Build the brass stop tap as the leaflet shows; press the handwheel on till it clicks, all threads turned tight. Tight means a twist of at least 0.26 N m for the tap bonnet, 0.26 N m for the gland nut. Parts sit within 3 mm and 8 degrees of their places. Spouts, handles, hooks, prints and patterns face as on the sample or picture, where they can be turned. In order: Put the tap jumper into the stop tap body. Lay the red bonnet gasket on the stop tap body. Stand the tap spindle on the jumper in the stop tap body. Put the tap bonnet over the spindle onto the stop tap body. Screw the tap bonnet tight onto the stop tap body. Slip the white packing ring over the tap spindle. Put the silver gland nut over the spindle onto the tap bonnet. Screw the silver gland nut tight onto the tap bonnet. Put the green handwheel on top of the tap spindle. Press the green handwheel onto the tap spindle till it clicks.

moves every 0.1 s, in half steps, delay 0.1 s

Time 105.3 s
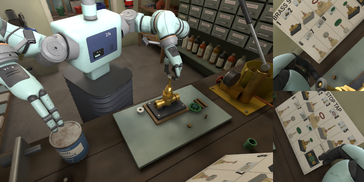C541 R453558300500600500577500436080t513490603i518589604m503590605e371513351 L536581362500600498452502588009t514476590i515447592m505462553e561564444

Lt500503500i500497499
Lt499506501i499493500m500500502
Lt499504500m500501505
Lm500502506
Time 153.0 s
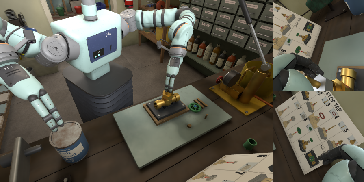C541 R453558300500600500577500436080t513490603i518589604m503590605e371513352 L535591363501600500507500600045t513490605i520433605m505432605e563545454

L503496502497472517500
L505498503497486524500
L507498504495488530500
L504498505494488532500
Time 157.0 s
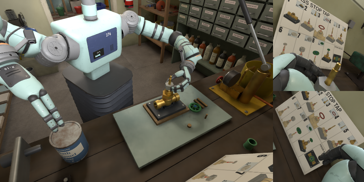C541 R453558300500600500577500436080t513490603i518589604m503590605e371513352 L536592362411531468466500594025t514480605i520442605m505443604e563588471

Lt503462481
hold
L498498503500502500500
hold
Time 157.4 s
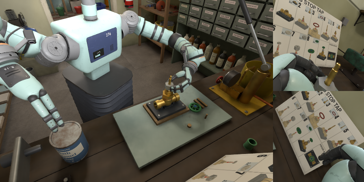C541 R453558300500600500577500436080t513490603i518589604m503590605e371513352 L536592362409531471470500595025t514480605i520442605m504443604e563589470

L498498503500504500500
L499496502500512500500
L500496500500520500500
L498496499500522500500
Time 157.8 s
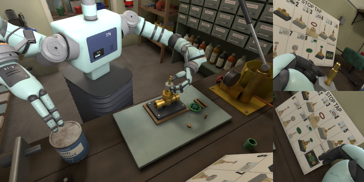C541 R453558300500600500577500436080t513490603i518589604m503590605e371513352 L536592362408531478477501597025t514480605i520442605m503443604e562589467

L500496500500522500500
L499496502t502462481
hold
L498496503502504501500
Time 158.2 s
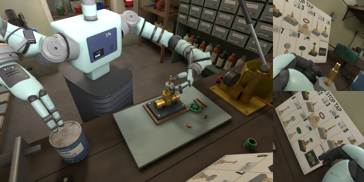C541 R453558300500600500577500436080t513490603i518589604m503590605e371513352 L536591362406531486485501599025t514480605i520442605m503443604e562589463

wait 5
Lt501461481
hold
hold
L497496501500518500500e489506465
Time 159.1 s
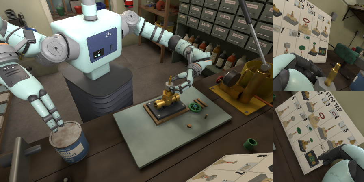C541 R453558300500600500577500436080t513490603i518589604m503590605e371513352 L536591362406531486485500599025t513480605i520442605m503443604e562589463

L498496499500530500500
L497498501500524500500
hold
Le496504488
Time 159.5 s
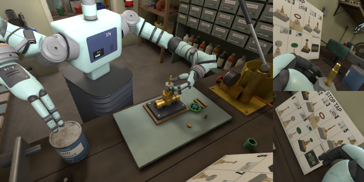C541 R453558300500600500577500436080t513490603i518589604m503590605e371512352 L536591362405531499499500600025t513480605i520442605m503443604e560589456

hold
hold
L496496502500516500500e490498468
L497496501500526500500
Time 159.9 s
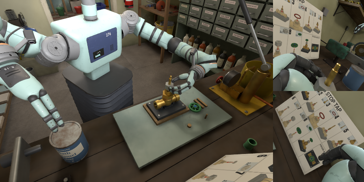C541 R453558300500600500577500436080t513490603i518589604m503590605e371513352 L536591362405531502502500600025t513480605i520442605m503443604e559590454

L496496502500522500500e486494458
hold
Lt500461481m502518493
L497496505
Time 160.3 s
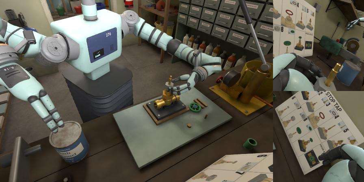C541 R453558300500600500577500436080t513490603i518589604m503590605e371513352 L536591362405531509509500600025t513480605i520442605m504443604e557590450

Lt499470488i498515495m501514495
Lt499489498i499505499m499505499
Lt500501500i500499500m498500500
Lt500501500i501498500m498499500
